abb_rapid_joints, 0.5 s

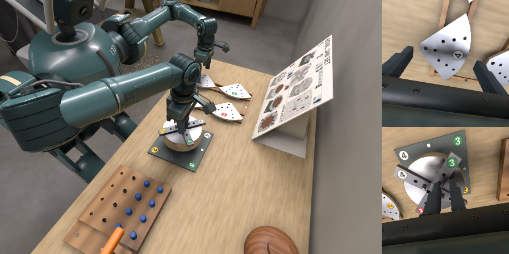R joints 123 18 -108 98 -60 80 -108, 414 -29 123, 1 1 -100, 0 -100 -1, 16. L joints 137 85 -127 125 -82 96 -140, 330 365 59, 0 1 -100, 1 -100 -1, 110. Torso joints 256. Base. Camera 592 -429 617, -24 62 -75, 91 41 5
T_ROB_R: MoveAbsJ [122.9,18.2,-107.6,97.7,-59.9,80.3,-107.7], vmax, fine, tool0;
T_ROB_R: g_MoveTo 16.2;
T_ROB_L: MoveAbsJ [136.8,85.4,-127.1,125.2,-82.0,96.0,-140.4], vmax, fine, tool0;
T_ROB_L: g_MoveTo 110.0;
Set_torso [255.6];
Set_base [0.0,0.0,0.0];

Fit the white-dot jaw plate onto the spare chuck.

T_ROB_R: MoveAbsJ [123.1,17.7,-108.7,97.8,-59.5,80.2,-107.9], vmax, fine, tool0;
T_ROB_R: g_MoveTo 19.2;
T_ROB_L: MoveAbsJ [136.0,85.8,-127.7,125.3,-83.1,95.1,-140.8], vmax, fine, tool0;
Set_torso [254.1];
